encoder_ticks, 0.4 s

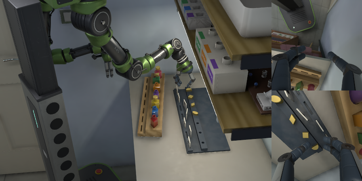R joints -16 24 65 -38 -80 -101, 629 -136 907, 0 1 -100, -50 86 1, 33, tips 0 -25 145, 12 25 147, -12 25 147. L joints -23 -21 122 -41 -99 -96, 335 191 939, 0 1 -100, 38 93 0, 60, tips 0 39 145, 12 -38 146, -12 -38 146. Torso joints 756. Base. Camera -474 -1446 2108, 42 69 -59, 84 -55 -5
1871,2326,2789,1610,1137,901,33,0,-25,145,12,25,147,-12,25,147,1785,1812,3433,1582,920,951,60,0,39,145,12,-38,146,-12,-38,146,756,0,0,2048

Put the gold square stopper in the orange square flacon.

1917,2380,2619,1582,1210,1002,33,0,-25,146,12,25,146,-12,25,147,1784,1812,3434,1582,920,951,60,0,40,145,12,-38,146,-12,-38,146,756,0,0,2048
